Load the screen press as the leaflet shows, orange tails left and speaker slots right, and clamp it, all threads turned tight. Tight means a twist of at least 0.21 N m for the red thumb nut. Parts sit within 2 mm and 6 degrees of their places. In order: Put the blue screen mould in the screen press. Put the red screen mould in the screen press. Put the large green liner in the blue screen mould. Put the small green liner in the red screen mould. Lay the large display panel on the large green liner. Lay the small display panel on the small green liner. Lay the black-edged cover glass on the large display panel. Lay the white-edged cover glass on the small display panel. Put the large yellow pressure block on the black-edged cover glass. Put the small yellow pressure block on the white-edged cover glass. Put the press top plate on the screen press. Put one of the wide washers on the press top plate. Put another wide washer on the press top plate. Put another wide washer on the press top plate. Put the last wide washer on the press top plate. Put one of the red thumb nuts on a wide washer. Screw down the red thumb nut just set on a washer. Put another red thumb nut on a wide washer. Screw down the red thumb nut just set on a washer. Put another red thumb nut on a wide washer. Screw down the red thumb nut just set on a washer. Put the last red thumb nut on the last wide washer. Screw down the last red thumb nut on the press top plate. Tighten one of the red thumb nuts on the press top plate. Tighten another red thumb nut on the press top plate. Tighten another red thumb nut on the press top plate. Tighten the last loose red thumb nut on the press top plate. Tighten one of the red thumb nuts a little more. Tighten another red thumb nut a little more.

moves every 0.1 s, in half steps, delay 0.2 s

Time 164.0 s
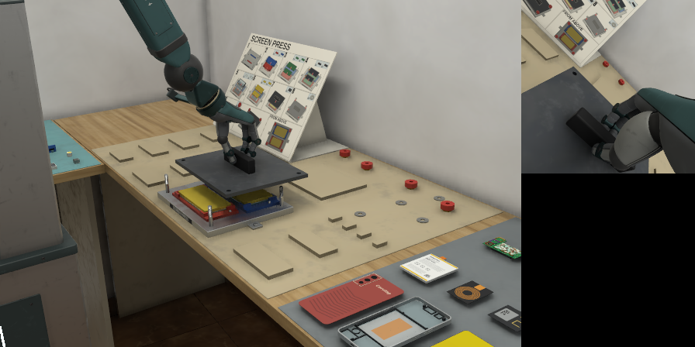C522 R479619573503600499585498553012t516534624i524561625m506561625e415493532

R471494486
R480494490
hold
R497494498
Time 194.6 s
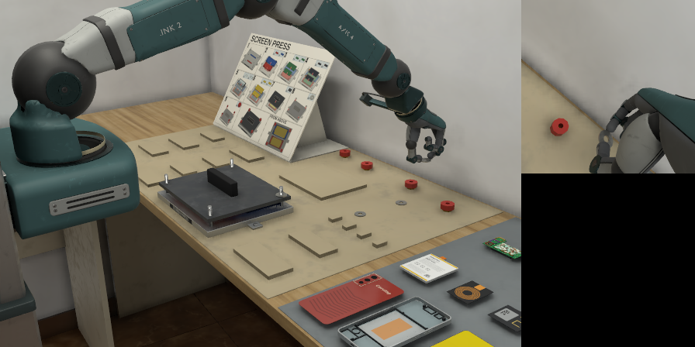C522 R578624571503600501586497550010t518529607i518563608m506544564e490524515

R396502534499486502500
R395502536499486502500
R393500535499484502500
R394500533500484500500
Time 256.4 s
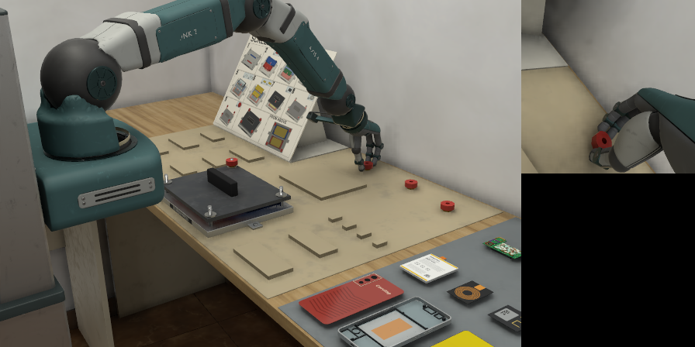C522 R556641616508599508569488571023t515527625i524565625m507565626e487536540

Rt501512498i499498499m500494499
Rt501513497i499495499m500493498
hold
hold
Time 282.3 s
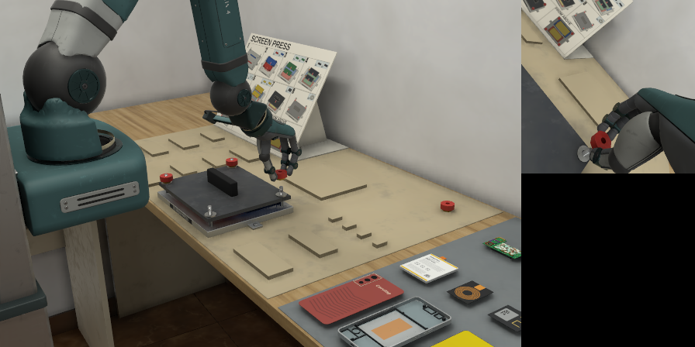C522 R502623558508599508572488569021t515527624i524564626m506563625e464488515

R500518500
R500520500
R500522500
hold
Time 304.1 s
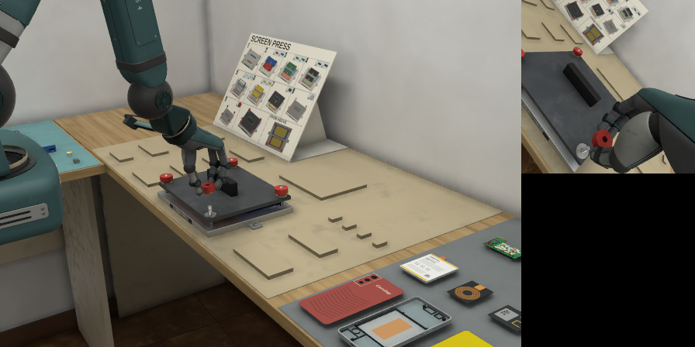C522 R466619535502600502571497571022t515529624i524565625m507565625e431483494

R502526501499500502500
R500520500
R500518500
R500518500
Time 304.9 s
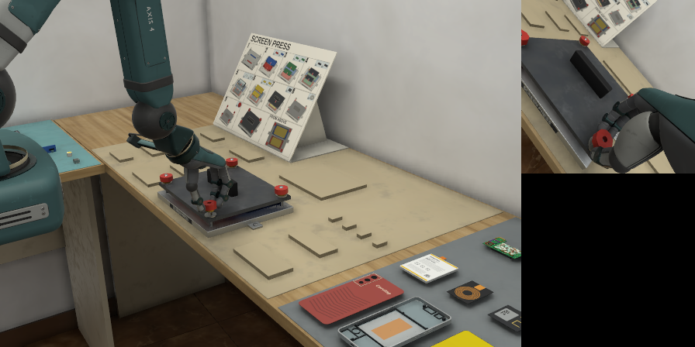C522 R466629535501600502571498571022t515529624i524565625m507565625e437491501

hold
Rt501505499i499498499m500497499
Rt501500500i500499500m500499500
Rt500498500i500502500m500502500
Rt500496500i500504500m500504500
Rt500495500i500506500m500506500
Rm500505500
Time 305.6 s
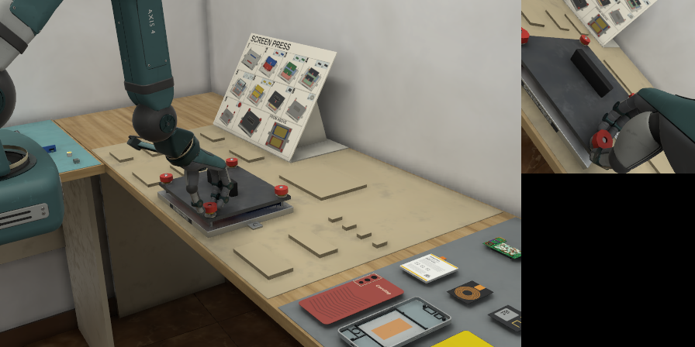C522 R466630535501600502571498571024t515527625i524566625m507566625e438491501

Ri500502500m500502500
hold
hold
R502502501
R490504505498496499500
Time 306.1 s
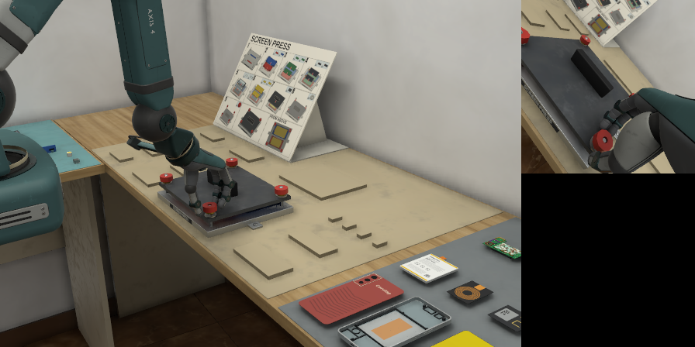C522 R466630535501600502571498571034t515522625i524571625m507572625e438491501

R465502513498490499500
R476500495500496500500
R526500458500514500500
R554502458499520502500
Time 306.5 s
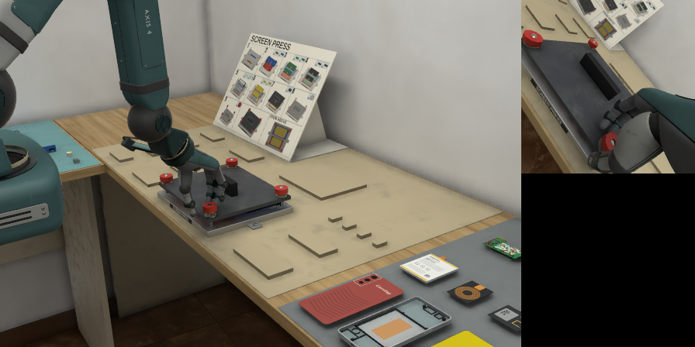C522 R462630537501600501568498574035t515522625i524571625m507573626e437491503

R551500495i499498500m499494499
R517498536500496500500m500499500
R470500557501482498500
R449500541501482498500
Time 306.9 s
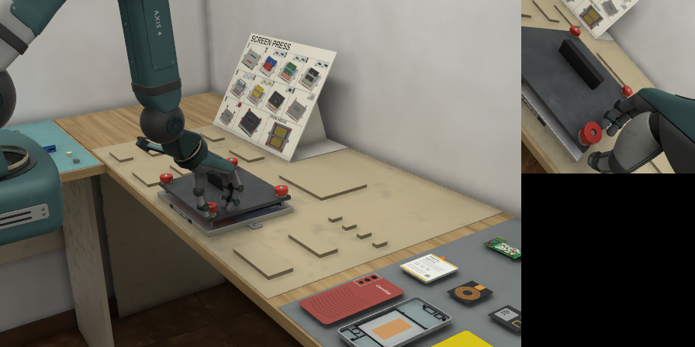C522 R471630533501600501574499568034t515522625i524572626m506571625e440491499

R450500503500490500500t505505500
R481502465500504500500
R533500440502518501500
R557500455500520500500
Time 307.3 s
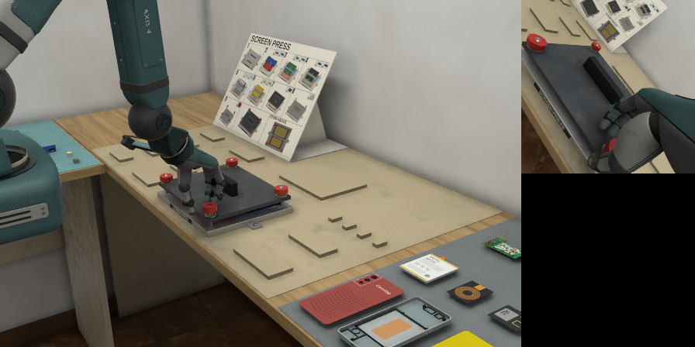C522 R462631538501600501567499574035t515522625i524571626m507571625e436491503

R549500495m499496499
R515500533500496500500
R470500557500484500500
R448500543500482500500
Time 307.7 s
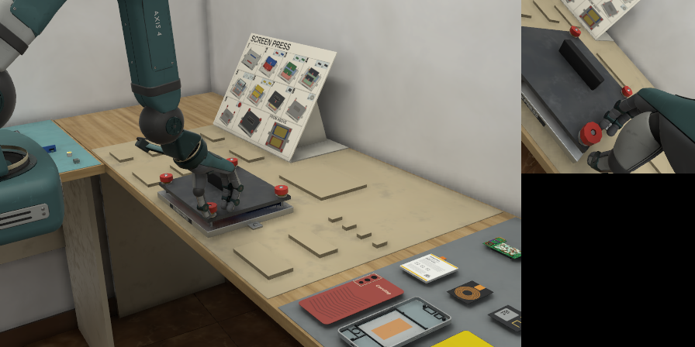C522 R471631533501600501574498568034t515522625i524572626m507572625e440492500

R449500505500488500500
R482500463500504500500
R533500440502520501500
R557502455500520500500
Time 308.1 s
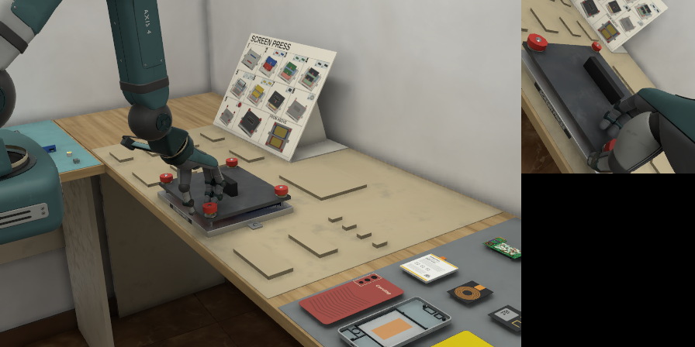C522 R462631538501600501567499575035t515522625i524571626m506571625e436492504

R549502495
R517498534500496500500
R470498557500484500500
R448500543500482500500
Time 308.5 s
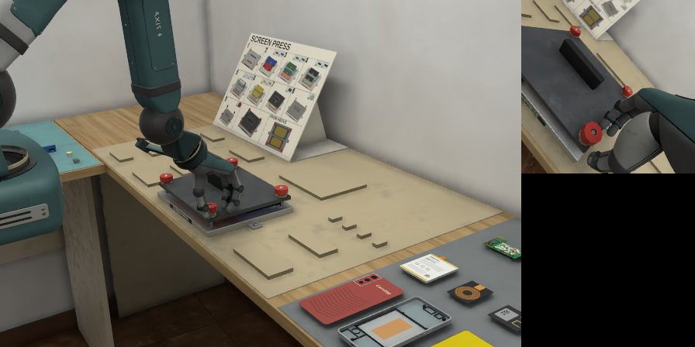C522 R471631533501600501574498568034t515522625i524572626m506571625e440492500

R449500505500488500500
R482502463500502500500
R531500439502518501500
R555500454500522500500
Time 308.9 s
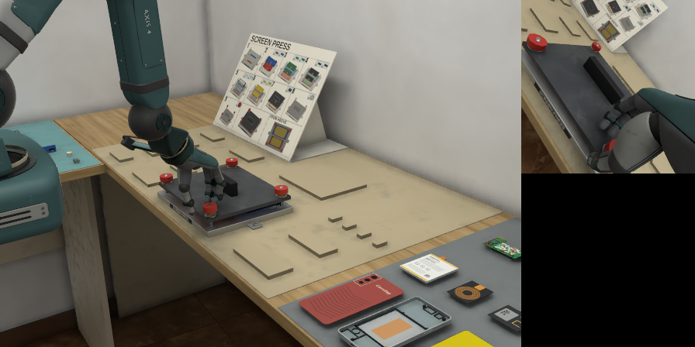C522 R462631538501600501567499575035t515522625i524571626m506571625e436492504

R549502495499510502500
R517500534500496500500
R472500558500482500500
R449500541500482500500
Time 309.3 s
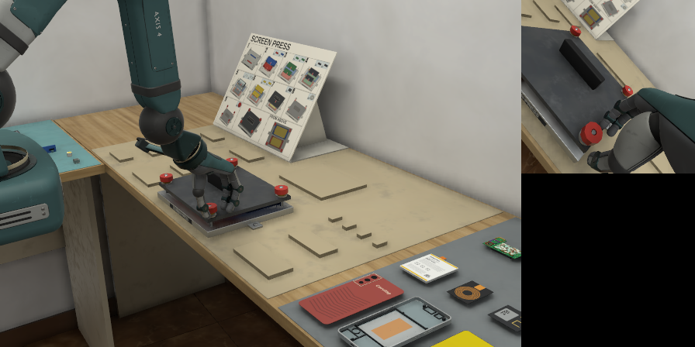C522 R471631533501600501574499568034t515522625i524572626m506571625e440492500

R449500505500490500500
R481500465500502500500
R533500440500518500500
R555500454500522500500
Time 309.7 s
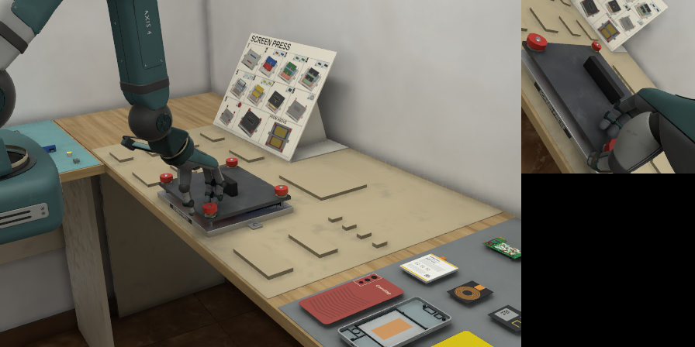C522 R462631538501600501567499574035t515522625i524571626m506571625e436492504

R549502495500510500500
R517500534500496500500
R472500558500484500500
R449500541500482500500
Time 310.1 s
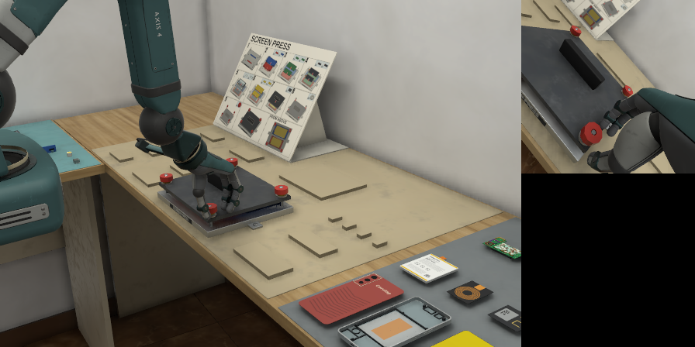C522 R471631533501600501574498568034t515522625i524572626m506571625e440492500

R449500505500488500500
R481500465500502500500
R531500439502518501500
R549500443502522501500
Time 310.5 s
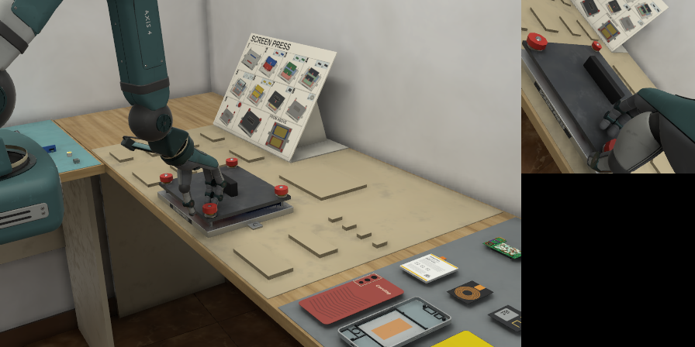C522 R462631538501600501567499575035t515522625i524571626m506571625e436492504

R528502465
Ri499495499
Ri499497499
R503500497i499497499
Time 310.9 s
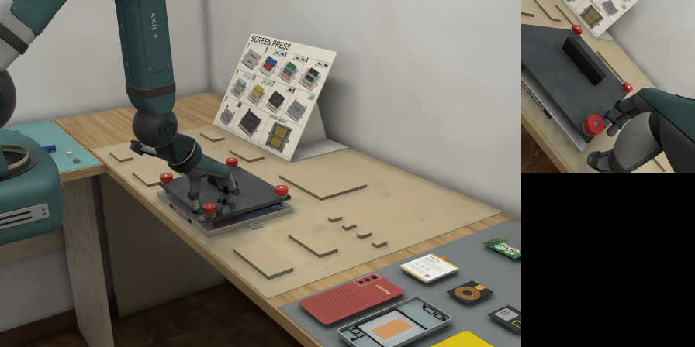C522 R468631529501600501574498567035t515522625i524573626m506571625e440492499

R510500508
R521498529500498500500
R508500548500492500500i500501501
R470500559500482500500
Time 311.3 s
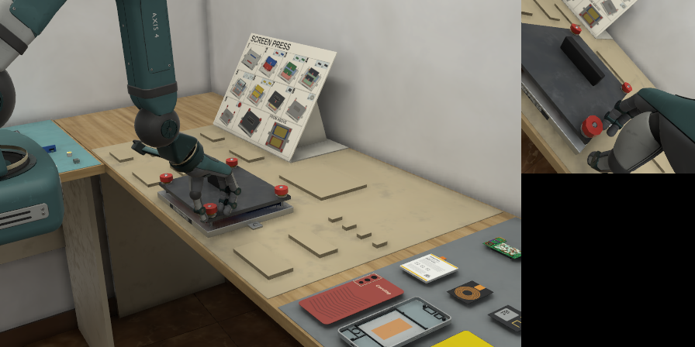C522 R470631531501600501574498567033t515523625i523570625m506571625e441492499

R446500542500482500500
R447500506500490500500
R480500467500504500500
R531500439502518501500
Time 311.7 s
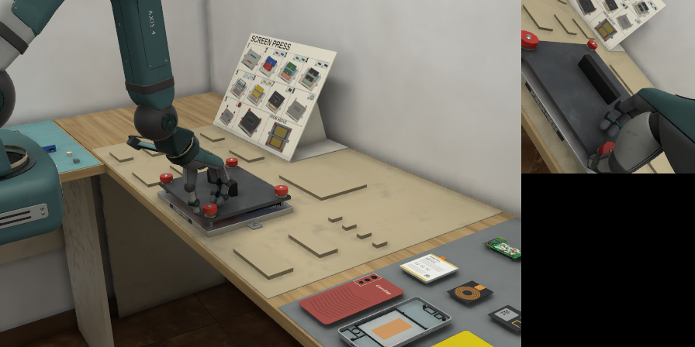C522 R464631540501600501567498574036t515521625i523571626m506571625e437492504

R555500454500520500500
R549500495
R517500534500496500500i500497499
R472500558500484500500
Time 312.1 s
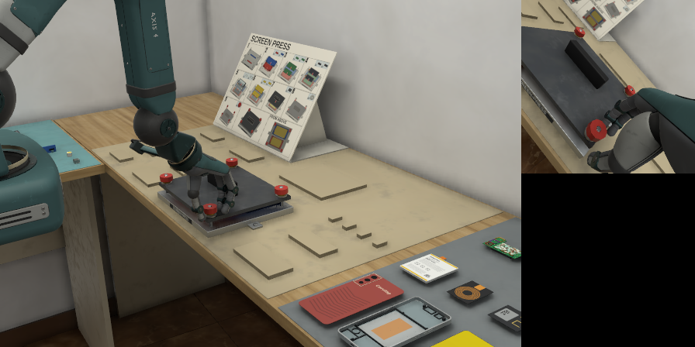C522 R469631531501600501574498567035t515522625i524573626m506572625e440492500

R448500543500482500500
R449500505500490500500
R482500463500504500500
R531498439500518500500
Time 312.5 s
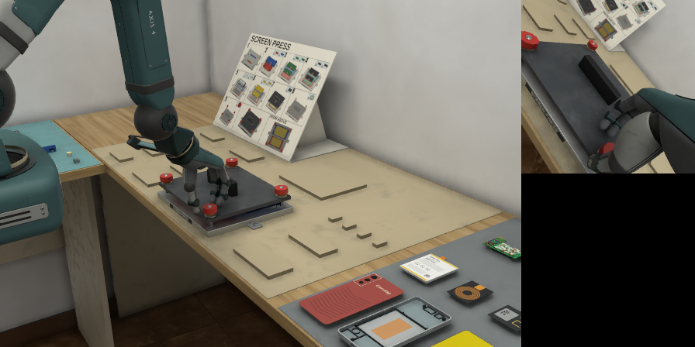C522 R464631540501600501567499574035t515521625i524571625m506571625e437492504

R555500454500520500500
R549502495
R517500534500496500500
R472500558500482500500
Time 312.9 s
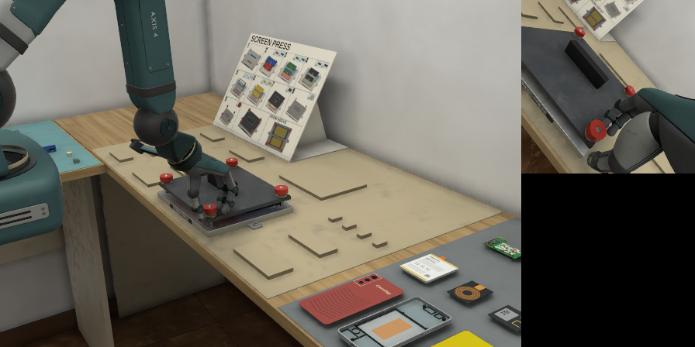C522 R469631531501600501574499567035t515522625i524573625m506572625e440492500

R449500541500482500500
R449500505500490500500
R481500465500504500500
R533498440502518501500
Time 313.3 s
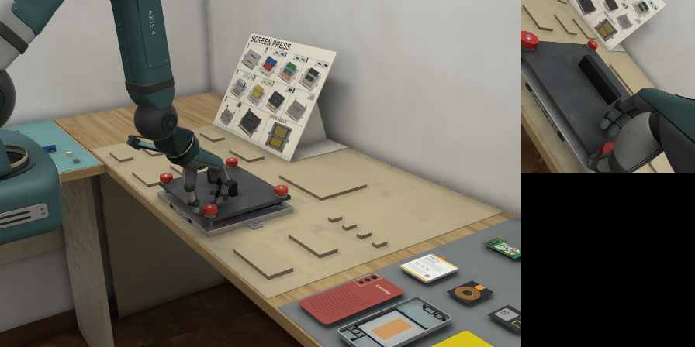C522 R464631540501600501567499574035t515521625i524571625m506571625e437492504

R555500454500520500500
R549502495
R517500534500496500500
R472498558500484500500
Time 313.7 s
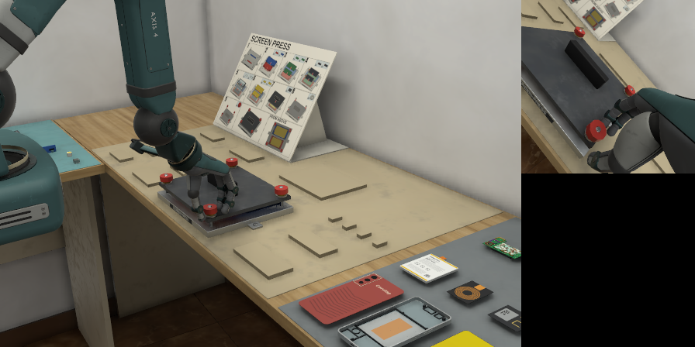C522 R469631531501600501574499567035t515522625i524572625m506572625e440492500

R449498541500482500500
R449500505501488498500
R481502465500502500500
R531500439502520501500
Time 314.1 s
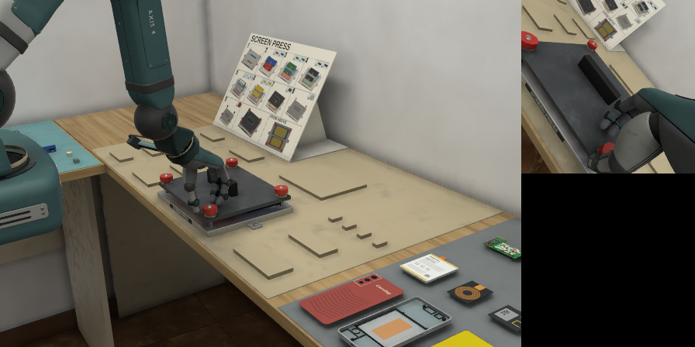C522 R464631540501600501567499574035t515521625i524571625m506571625e437492504

R555500454500522500500
R549500495
R517500534498496499500i499497500
R472500558500482500500
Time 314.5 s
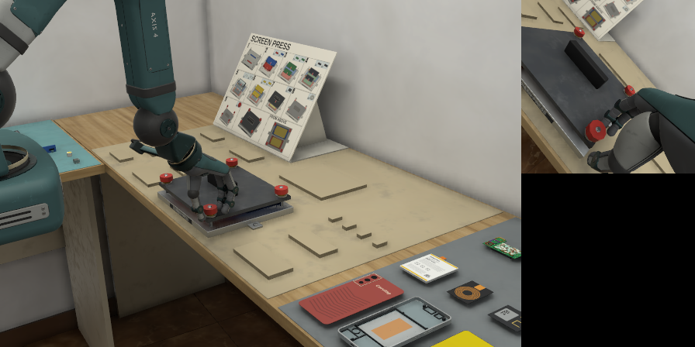C522 R469631531501600501574498567035t515522625i524572625m506572625e440492500

R448500543500482500500
R449500505500490500500
R482500463500504500500
R531498439502518501500
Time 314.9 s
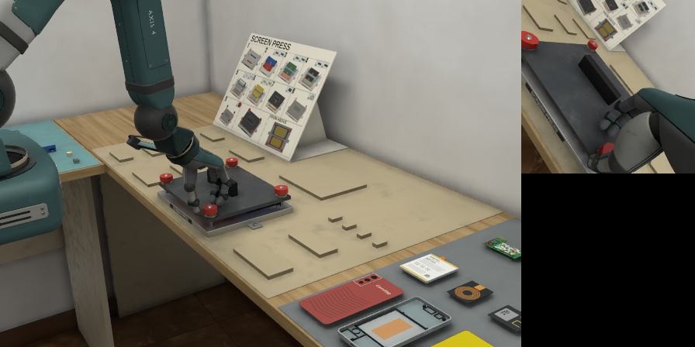C522 R464631540501600501567499574035t515521625i524571626m506571625e437492504

R555500454500520500500
R549502495
R517500534500496500500
R472500558500484500500
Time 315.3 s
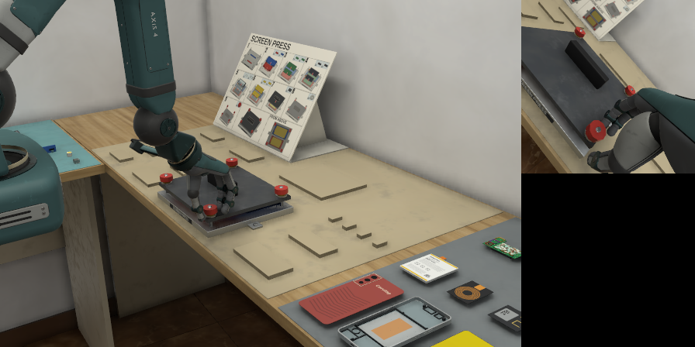C522 R469631531501600501574499567035t515522625i524572626m506572625e440492500

R463500537500486500500
R488498493501498498500
R505500470500506500500t502504499
R503500480t500501500
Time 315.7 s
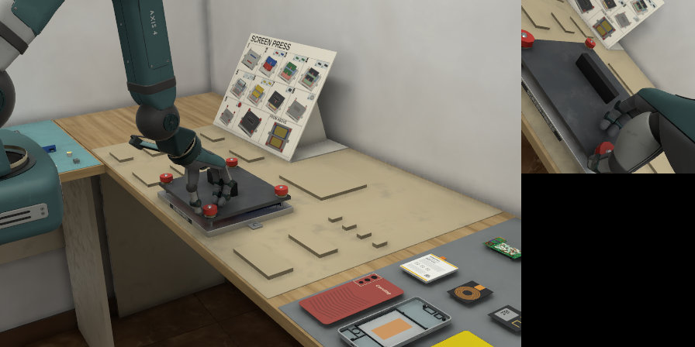C522 R466631539501600501568499573036t515521625i524571626m506571625e438492503

hold
R500500500
hold
R500500500493482489500t500501500i500499500m500499500
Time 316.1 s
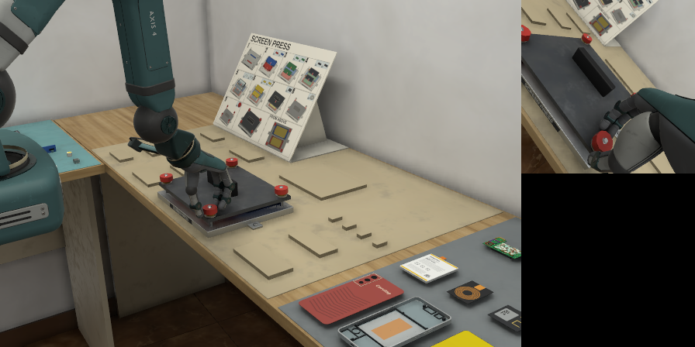C522 R466631536501600501570499571034t515523625i524571626m506571625e438492502

R495502502480450469500
R490504503471426451500m500499500
R487504501474420439500
R487502500481438448500
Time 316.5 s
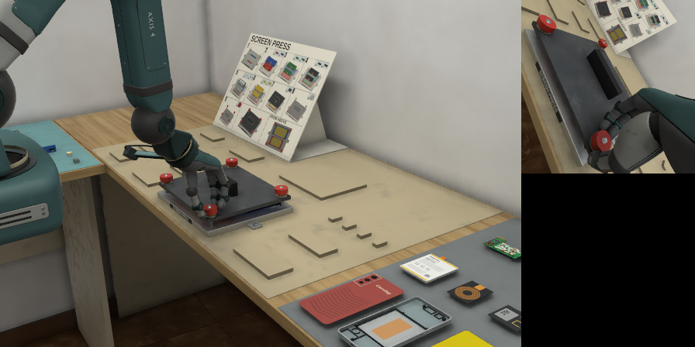C522 R467631535518598493550497586033t515523625i524570626m506570625e438492503

R494502500491470473500
hold
hold
R500502500t500506500i500495500m500495500
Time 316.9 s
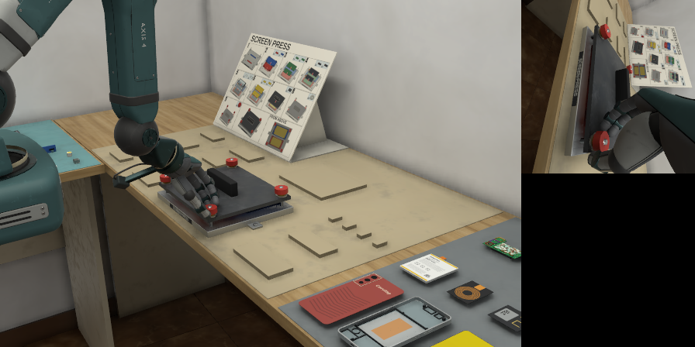C522 R466631536548587494515498599032t515523625i523570625m506570625e438496507

R500502500500500500500
Rt500506500i500494500m500495500
R502502501502506507500t500503499i500499500m500499500
R506502500510534531500t501510498i500496499m500497499
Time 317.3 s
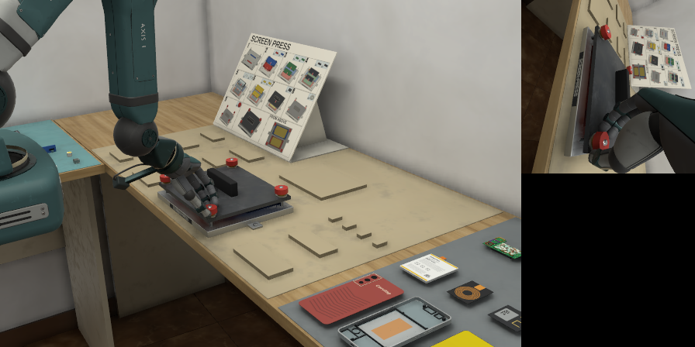C522 R466631536549587495515498599026t515526625i523566626m506566625e438496507

R513500500518564556500t502520494i499493498m500493497
R513498499526578561500t503526491i499489496m499489495
R512498496534584553500
R511500493541584545500t505522493i499491497m499489496
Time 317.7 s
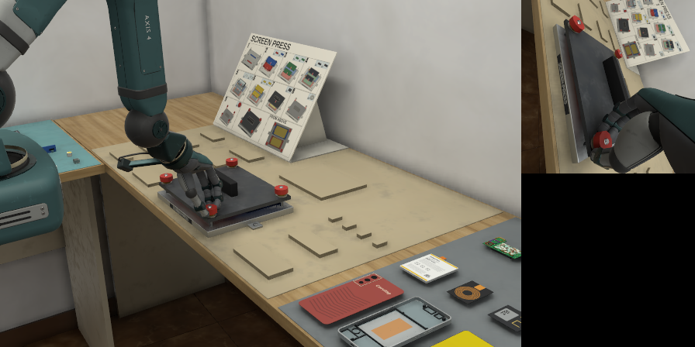C522 R466631536521598492546497589021t514529624i523564625m507565625e438493505

R508502490549584540500t505519494i499493498m500490497
R505506487560584533500t507521493
R501506485563574526500t507522493i499492498m500489497
R500506489544546514500t508523492i498492497m499488496
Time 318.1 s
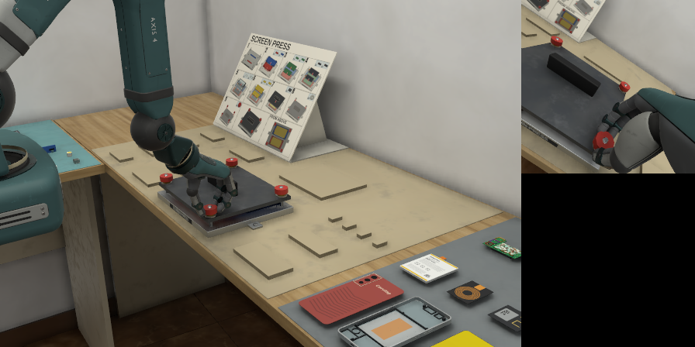C522 R467631536491597524590497543020t512529624i524562625m506565624e440494502

R500504494517518506500t506517495i498493498m499491497
Rt501506499i499498499m500497499
R500500500494494498500t497499500i500501500m500502501
R500498506468466488500t497497500i500503500m500504501
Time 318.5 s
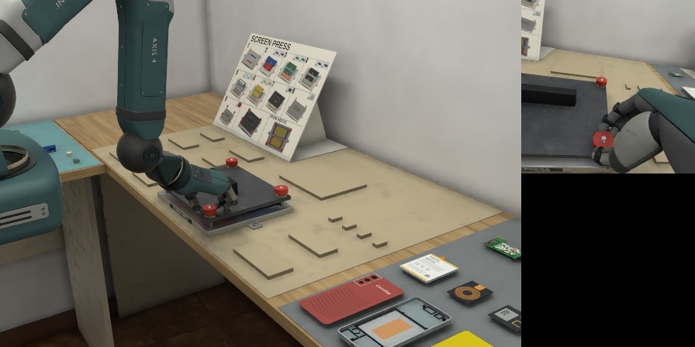C522 R467631535493586550599499515020t514529624i524563625m506565624e446500505

R500494511444438479500t498496500i500504500m500505501
R498494512438422471500t498498499
R496496511445416465500m501500500
R492498510454414457500t501499500i500501500m500499500
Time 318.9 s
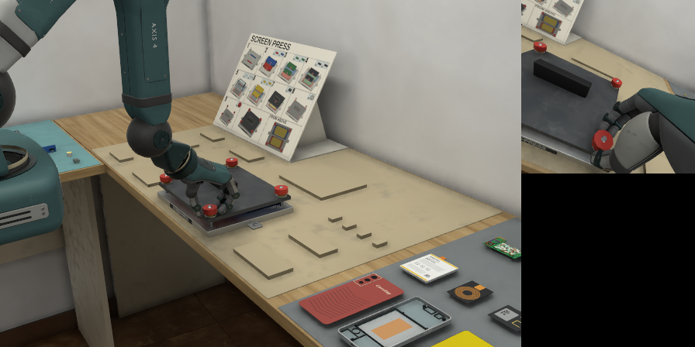C522 R467631535493597522589497546029t512525625i524567625m506569625e442495502

R488500508460416451500t503505500i500495500m500496500
R486502503470418442500m499496501
R487504501478426439500t502505500i500495500m500496500
R493504502487454461500t501499500i500499500m500495500
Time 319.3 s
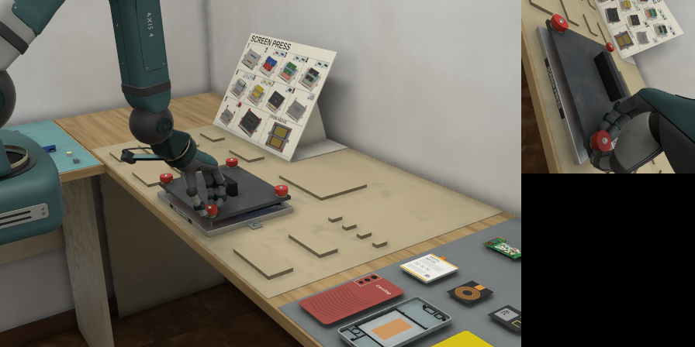C522 R466631536524597492542497591026t514526624i524566626m507567625e438492503

R497504501496490492500t501511497i499494498m500496498
R504502500509530529500t501524492i498489496m499492496
R511500500518564554500t503531489i498486495m499489495
R513498499527580559500t504529490
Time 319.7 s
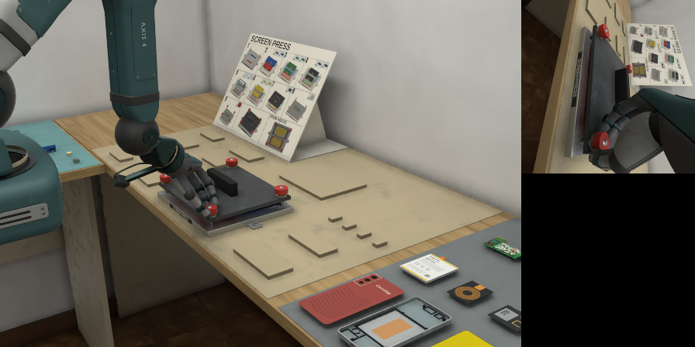C522 R466631536544590493520498598022t514527624i524563625m506564625e438495507

R512498496534584553500t506529490
R511500493541584545500t509527490
R509502488549584540500t511525491i498491497
R506506485560584533500t512523493i498493498m499489497
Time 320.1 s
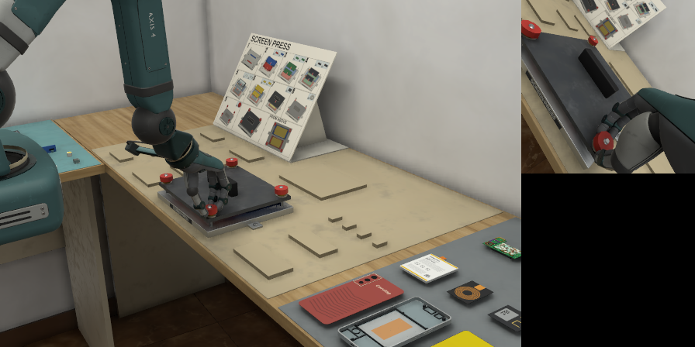C522 R466631536501600503572497570019t508529624i524560624m506565624e438492503

R504506484563576526500t512520494m499490497
R503506486543546516500t512519494
R503504492517518506500t509514497i499494498m500492498
R501502496t499505499i500497499m500498500
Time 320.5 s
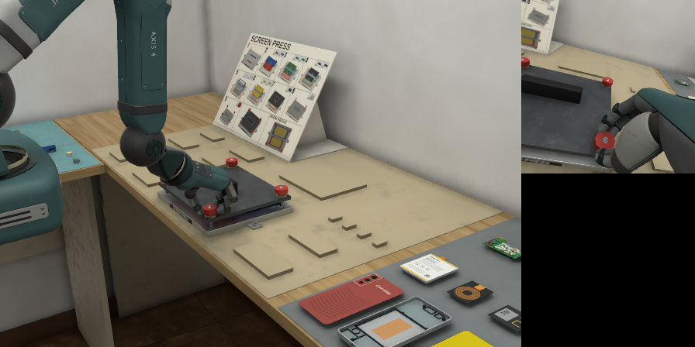C522 R467631535493588546598498519020t511530623i524562626m506566625e444498504

R500500500494496498500t495500499i500500499m500503501
R500498506470468489500t495499499i500503500m500505501
R500496511444438479500t496497499i499504500m500507501
R498494512438422471500
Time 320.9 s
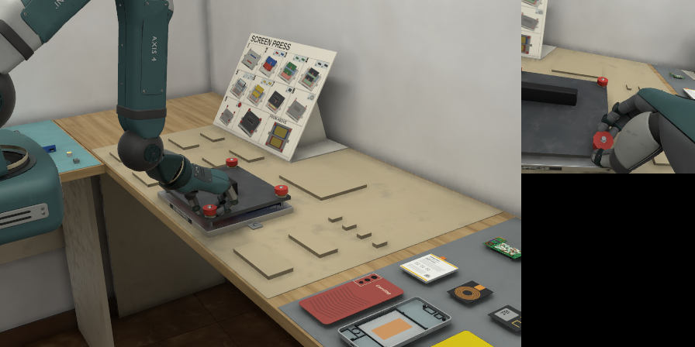C522 R467632535493589545598498520023t512527624i525564625m506566624e446500504

R496494511445416465500i500503500m500501501
R493498508454414457500t503499501i500503500m500498500
R489500507460414451500t505499501
R486504503470418442500
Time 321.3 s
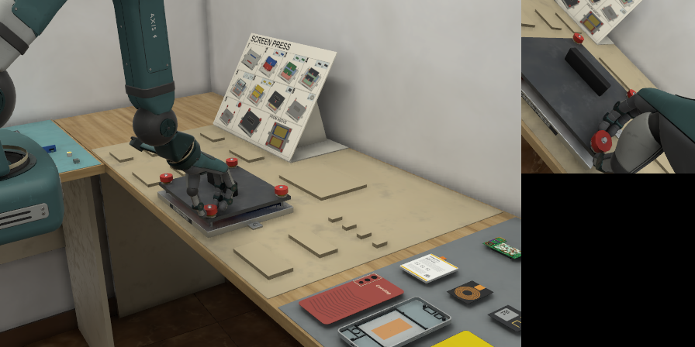C522 R467631535503600501569497572030t509525623i524568625m506571625e439492502

R487504501478426439500t503500500
R491502501487454461500t502500500
R496502500495484485500
hold
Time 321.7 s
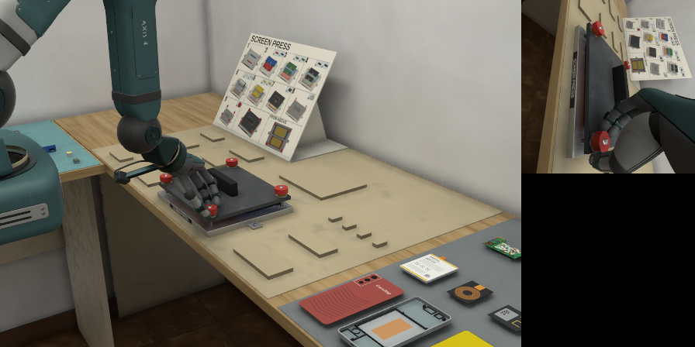C522 R466631536546589494518498598031t514524624i524569625m506569625e438495506

hold
Rt500504500i500495500m500496500
hold
R501502498t500504500i500494500m500496500
Rt500499500i500495500m500495500
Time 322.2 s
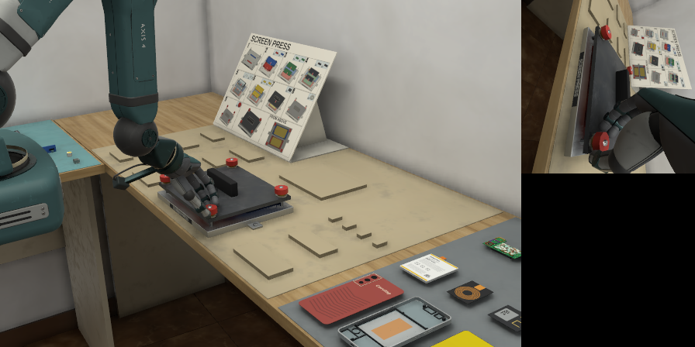C522 R466631536549587494515498599028t515525624i524568626m506567625e438496507

Rt501511497i500495498m500496498
Rt502523493i499490496m500491496
Rt503531488i498487495m500488494
R500502500499502502500
R500502500502506507500t504530488i498485495m499487494
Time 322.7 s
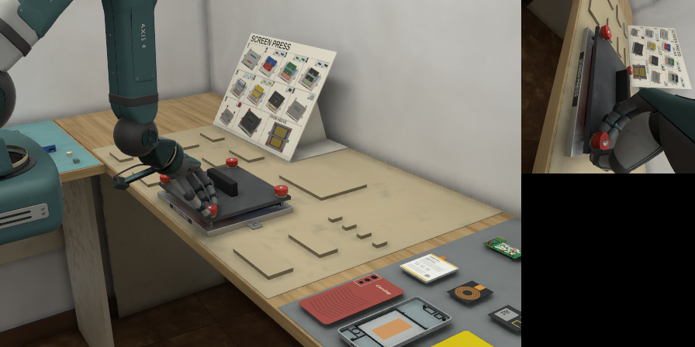C522 R466631536549587494515498599022t515527624i524564625m506564625e438496508

R506500500509532529500
R511498500517562553500t505528490i498486496
R513498499527578559500t506527491i498487496m500489496
R512498496534584553500t508525491i498489496
